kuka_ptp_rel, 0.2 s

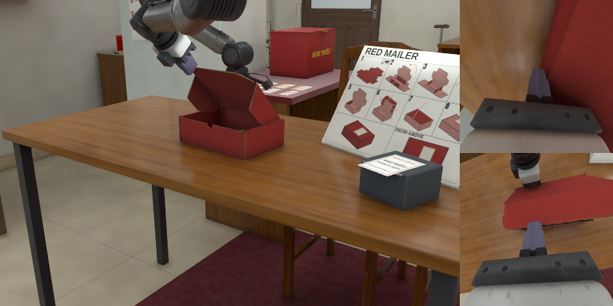R joints -6 30 -86 115 -48 -74 81, 137 -46 1029, 67 17 -72, 25 -97 0, 0. L joints 24 8 -80 65 28 -64 -10, 325 9 868, 0 0 -100, -97 -25 0, 0. Torso joints 693. Base. Camera -450 -1162 1208, 51 80 -32, 84 -54 -1

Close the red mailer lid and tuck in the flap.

R: GRIP(0.4)
L: GRIP(0.4)
